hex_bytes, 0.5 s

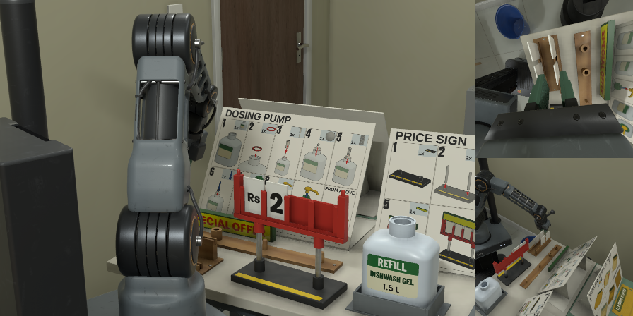R -146 470 1470, -29 94 17, 52 1 85, 22. Camera 663, -1 29 96, 100 2 0

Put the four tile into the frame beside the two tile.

95582BA908027FE7E8C3E
